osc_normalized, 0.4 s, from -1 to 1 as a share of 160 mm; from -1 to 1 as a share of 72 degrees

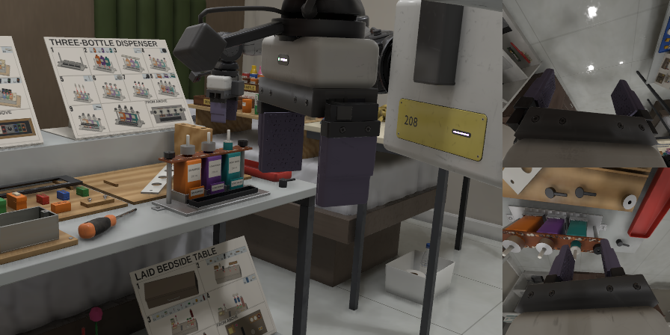R 229 -631 189, 0 0 -100, -75 -66 0, 45. L 506 347 295, 0 0 -100, 0 -100 0, 94. Base. Camera 719 740 400, -37 -90 -23, -93 38 4

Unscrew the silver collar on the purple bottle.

[0.297, 0.334, -0.006, -0.003, -0.002, -0.614, 0.04, 0.000, 0.000, 0.000, 0.000, 0.000, 0.000, -1.00, 0.000, 0.000, 0.000]
